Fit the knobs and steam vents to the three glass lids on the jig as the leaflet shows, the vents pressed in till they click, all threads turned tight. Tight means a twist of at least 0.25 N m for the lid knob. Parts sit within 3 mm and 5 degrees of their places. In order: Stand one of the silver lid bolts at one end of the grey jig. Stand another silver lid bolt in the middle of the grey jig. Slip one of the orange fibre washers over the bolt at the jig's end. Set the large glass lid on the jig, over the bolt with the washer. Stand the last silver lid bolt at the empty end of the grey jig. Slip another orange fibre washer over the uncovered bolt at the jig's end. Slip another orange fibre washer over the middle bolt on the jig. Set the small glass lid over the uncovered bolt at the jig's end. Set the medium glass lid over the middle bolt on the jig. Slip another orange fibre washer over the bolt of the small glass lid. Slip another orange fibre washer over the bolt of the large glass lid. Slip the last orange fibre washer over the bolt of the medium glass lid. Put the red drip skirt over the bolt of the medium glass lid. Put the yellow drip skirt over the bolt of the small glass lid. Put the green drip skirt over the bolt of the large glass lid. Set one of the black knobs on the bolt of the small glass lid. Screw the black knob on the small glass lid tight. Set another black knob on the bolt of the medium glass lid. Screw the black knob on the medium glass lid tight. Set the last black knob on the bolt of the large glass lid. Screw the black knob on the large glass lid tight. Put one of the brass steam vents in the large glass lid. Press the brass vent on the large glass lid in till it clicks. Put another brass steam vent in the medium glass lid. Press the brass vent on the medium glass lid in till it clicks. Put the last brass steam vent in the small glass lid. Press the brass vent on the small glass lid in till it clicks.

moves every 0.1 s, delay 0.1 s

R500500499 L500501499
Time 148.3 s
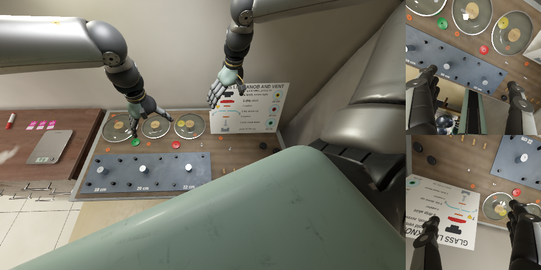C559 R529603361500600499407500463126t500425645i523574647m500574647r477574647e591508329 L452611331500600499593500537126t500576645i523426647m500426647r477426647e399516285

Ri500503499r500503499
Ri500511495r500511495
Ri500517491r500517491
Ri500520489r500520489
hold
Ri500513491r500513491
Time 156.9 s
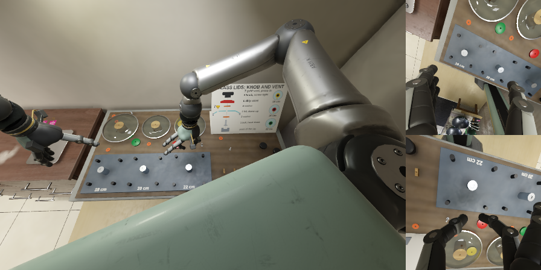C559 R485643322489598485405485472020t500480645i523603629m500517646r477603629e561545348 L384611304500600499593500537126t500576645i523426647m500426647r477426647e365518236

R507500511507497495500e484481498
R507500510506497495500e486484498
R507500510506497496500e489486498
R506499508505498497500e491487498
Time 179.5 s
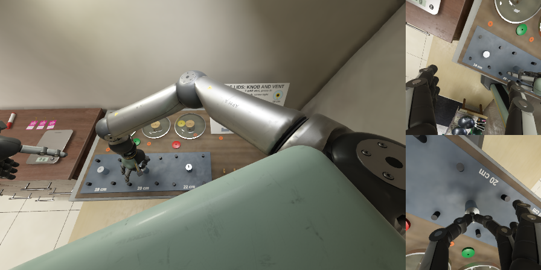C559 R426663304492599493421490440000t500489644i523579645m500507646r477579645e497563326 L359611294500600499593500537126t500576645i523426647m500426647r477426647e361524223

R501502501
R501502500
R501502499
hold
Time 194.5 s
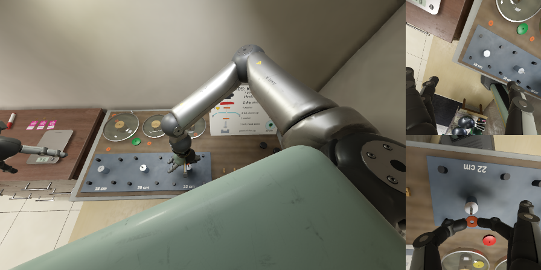C559 R483660307500600500402500481016t500480629i523589640m500514631r477586642e536558346 L359611293500600499593500537126t500576645i523397629m500426647r477397629e361524223

R502504496
R502505494
R503506493
R503506495
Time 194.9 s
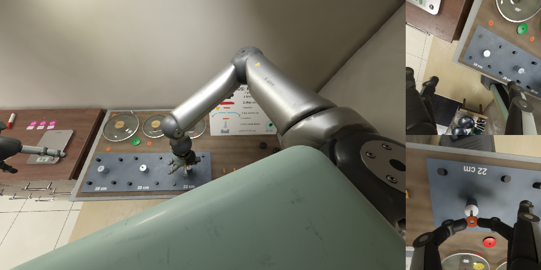C559 R483662306500600500402500481016t500480629i523589640m500514631r477586642e535559346 L359611294500600499593500537126t500576645i523397629m500426647r477397629e361524223

R502505499
R501504501
R501503502
R501503501
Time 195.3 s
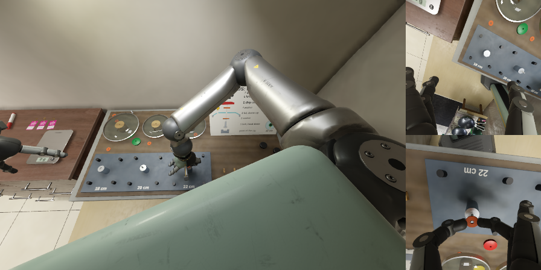C559 R483664305500600500402500481016t500480629i523589640m500514631r477586642e535560346 L359611294500600499593500537126t500576645i523397629m500426647r477397629e361524223

R501503500
R501503500
R501503500
R501502499
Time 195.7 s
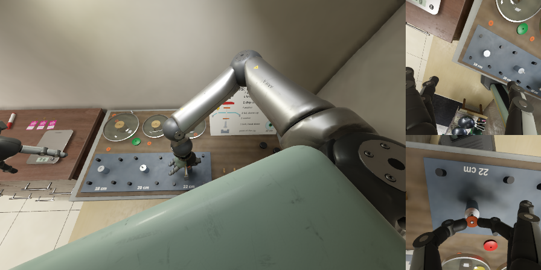C559 R483665306500600500402500481016t500480629i523589640m500514631r477586642e535561346 L359611294500600499593500537126t500576645i523397629m500426647r477397629e361524223

hold
hold
hold
R501503500
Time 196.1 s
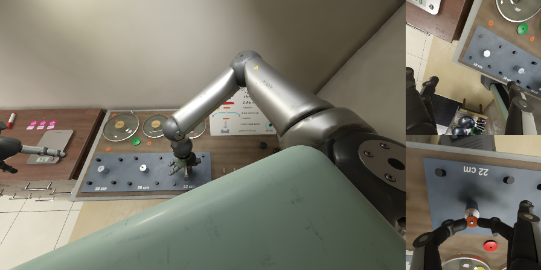C559 R483665305500600500402500481016t500480629i523589640m500514631r477586642e535561346 L359611294500600499593500537126t500576645i523397629m500426647r477397629e361524223

R501506500
R501509499
R502511499
R502510499
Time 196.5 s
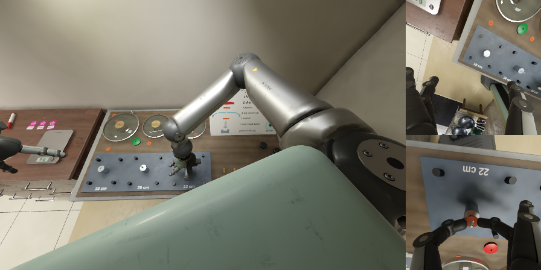C559 R483668305500600500402500481016t500480629i523589640m500514631r477586642e535563345 L359611294500600499593500537126t500576645i523397629m500426647r477397629e361524223

R501507500
R501504500
hold
hold
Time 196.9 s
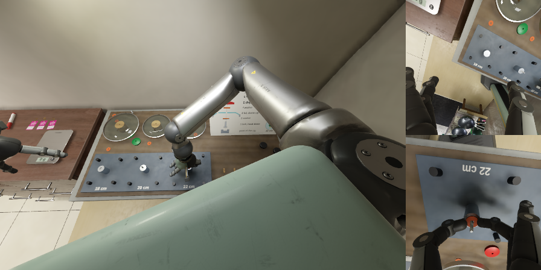C559 R483670306500600500402500481016t500480629i523589640m500514631r477586642e535565345 L359611294500600499593500537126t500576645i523397629m500426647r477397629e361524223

Rt500503498m500496498r500501499
Rt500500499m500499500r500501500
Rt500499500m500501500
Rr500501499
Rt500498500m500502500
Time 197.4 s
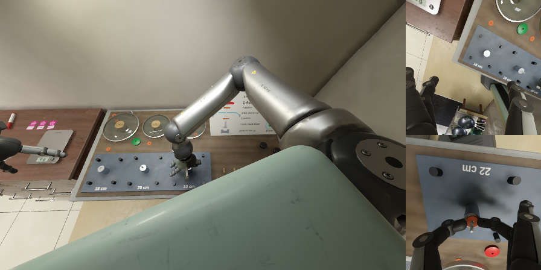C559 R483670306500600500402500481016t500480629i523589640m500514631r477585642e535565345 L359611294500600499593500537126t500576645i523397629m500426647r477397629e361524223

Rt500496500i500506496m500506500r500507495
Rt500496500i500509493m500507500r500512492
Rt500498500i500507494r500512491
Rr500511492
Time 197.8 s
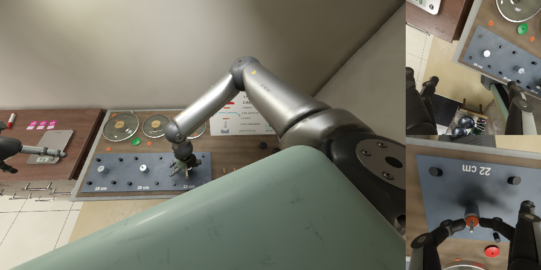C559 R483670306500600500402500481023t500477629i523592638m500518631r477591639e535565345 L359611294500600499593500537126t500576645i523397629m500426647r477397629e361524223

Ri500504497r500507494
Ri500511491
hold
Ri500507494
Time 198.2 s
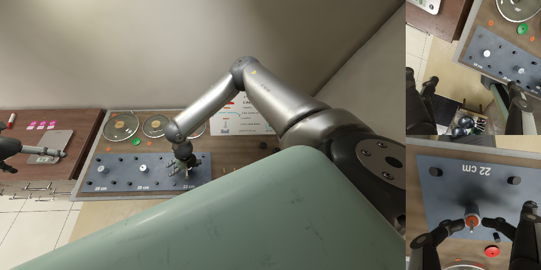C559 R483670306500600500402500481027t500477629i523595635m500521631r477601630e535565345 L359611294500600499593500537126t500576645i523397629m500426647r477397629e361524223

Rr500501499
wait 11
Rt500498502m500502502
Rt500488511m500513510
Rt500468518m500532517
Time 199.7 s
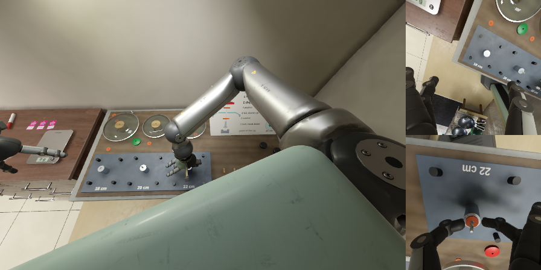C559 R483670306500600500402500481028t500476629i523602629m500522631r477603629e535565345 L359611294500600499593500537126t500576645i523397629m500426647r477397629e361524223

Rt500455516m500541514
Rt500455513m500536507
Rt500460506m500526500
Rt500478497
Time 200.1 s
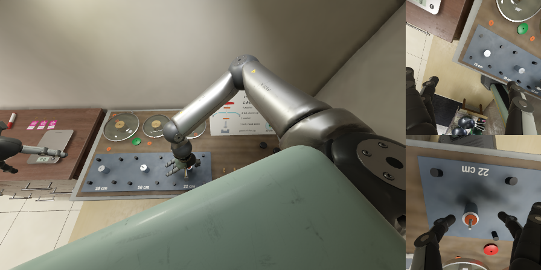C558 R484669306501600501402501481097t500446648i523602629m500560648r477603629e535564345 L359612294500600500593500537126t500576645i523397629m500426647r477397629e362524223

hold
Rt500494498
R500497499
R501493499
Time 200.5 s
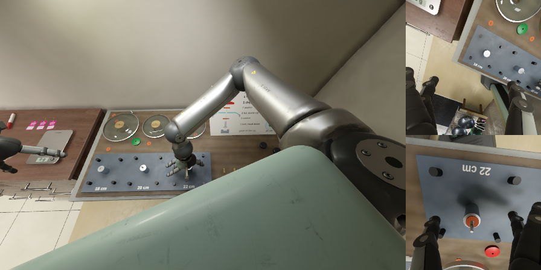C559 R483670306500600500402500481126t500425646i523602629m500574647r477603629e535565345 L359611293500600500593500537126t500576645i523397629m500426647r477397629e361524223

R501488500
R501483500e500485503
R501478500e500482503
R501473499e501479503
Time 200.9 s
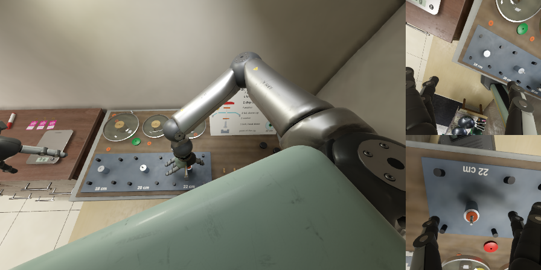C559 R483664305500600500402500481126t500424645i523602629m500575647r477603629e535561346 L359611293500600499593500537126t500576645i523397629m500426647r477397629e361524222

R501468499e500470503
R501465499e498461501 Le500500501
R501467499e499465500
R501473499e502474500
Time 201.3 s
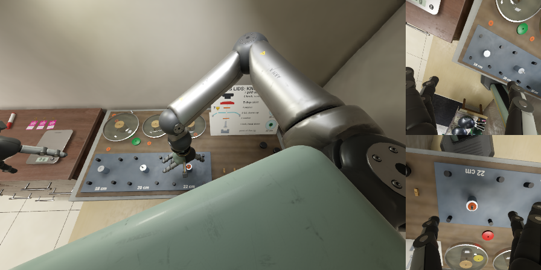C559 R483651305500600500402500481126t500424645i523602629m500575647r477603629e535548347 L359611294500600499593500537126t500576645i523397629m500426647r477397629e361524223

R502483500
hold
R501500499
hold
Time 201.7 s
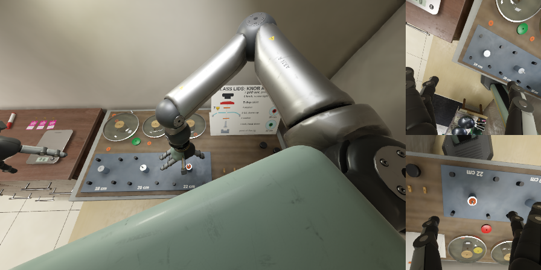C559 R484642306500600500402500481126t500424645i523602629m500575647r477603629e536541347 L359611294500600499593500537126t500576645i523397629m500426647r477397629e361524223

hold
B500502499
B502508495
B504517490
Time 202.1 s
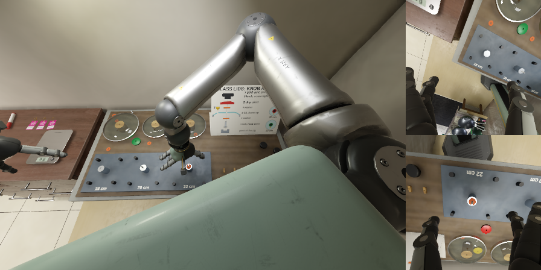C559 R483642305500600500402500481126t500424645i523602629m500575647r477603629e535541346 L359611293500600499593500537126t500576645i523397629m500426647r477397629e361524223

R499501500 B507527484
B509535480
B511543475
B512548472
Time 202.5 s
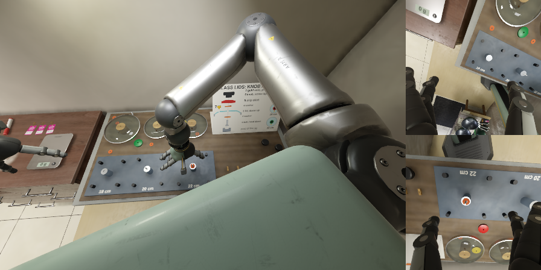C559 R483642306500600500402500481126t500424645i523602629m500575647r477603629e534541347 L359611294500600499593500537126t500576645i523397629m500426647r477397629e360524223

B513554468
B514556466
B516559464
B516560464
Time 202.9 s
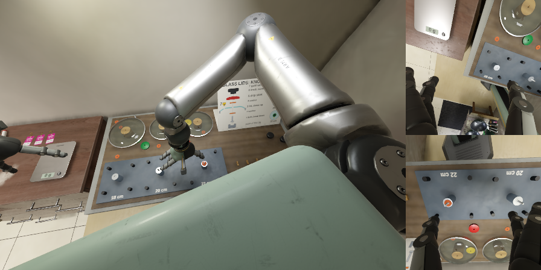C558 R483642306500600500402500481126t500424645i523602629m500575647r477603629e535541347 L359611294500600499593500537126t500576645i523397629m500426647r477397629e361524223

B516560464
B515558466
B514555468
B513551469
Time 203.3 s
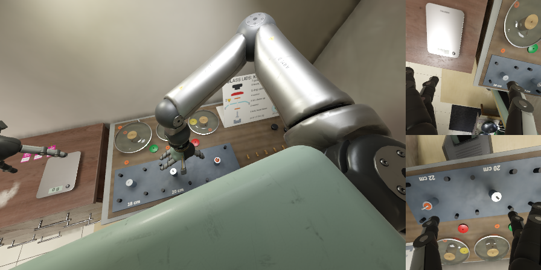C559 R484642306500600500402501481126t500424645i523602629m500575647r477603629e536541347 L359611294500600499593500537126t500576645i523397629m500426647r477397629e362524223

B512545473
B510539477
B508531481
B505522486
